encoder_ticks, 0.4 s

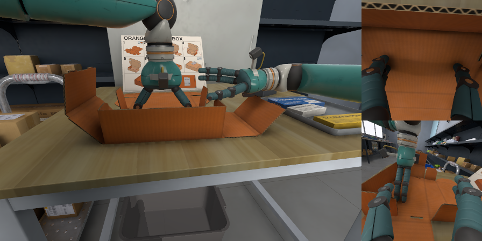R joints 69 48 -27 61 141 -73 -15, 618 -129 101, 5 100 -7, 97 -3 25, 126, tips 0 -69 148, 12 74 147, -12 74 147. L joints 109 32 -73 75 81 -87 -23, 566 -6 16, 2 -1 -100, 0 100 -1, 126, tips 0 75 145, 12 -74 147, -12 -74 146. Torso joints 337. Base. Head -6 22. Camera 180 -9 175, 92 -10 -37, -10 -99 0
2838,2597,1745,2744,3649,1212,1879,126,0,-69,148,12,74,147,-12,74,147,3284,2412,1220,2901,2971,1063,1782,126,0,75,145,12,-74,147,-12,-74,146,337,0,0,2048,1980,2298

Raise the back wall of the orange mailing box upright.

2953,2584,1681,2644,3603,1236,2069,126,0,-74,145,12,74,147,-12,74,147,3270,2411,1215,2900,2967,1079,1774,117,0,62,150,12,-66,150,-12,-73,147,336,0,0,2048,1981,2298
